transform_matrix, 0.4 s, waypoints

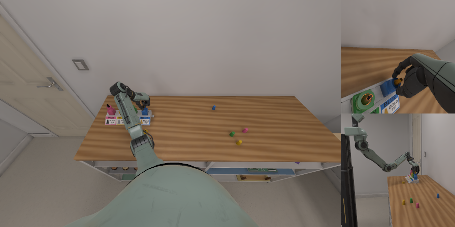R 687 259 122, 0 0 -100, 66 -75 0, 8, tips 3 37 148, 36 74 150, 9 54 84, -14 50 75. Base. Head 5 50. Camera 107 6 758, 64 5 -77, 8 -100 0
matrix: 0.754 0.657 0.001 0.687 0.657 -0.754 0.001 0.259 0.001 0.000 -1.000 0.122; gripper: 0.008; thumb: 0.003 0.037 0.148; index: 0.036 0.074 0.150; middle: 0.009 0.054 0.084; ring: -0.014 0.050 0.075
base: 0.000 0.000 0.000
head: 0.080 0.879

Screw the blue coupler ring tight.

matrix: 0.754 0.657 0.000 0.687 0.657 -0.754 0.001 0.260 0.000 -0.001 -1.000 0.122; gripper: 0.006; thumb: 0.003 0.036 0.148; index: 0.037 0.074 0.149; middle: 0.009 0.054 0.083; ring: -0.014 0.051 0.073
head: 0.082 0.880
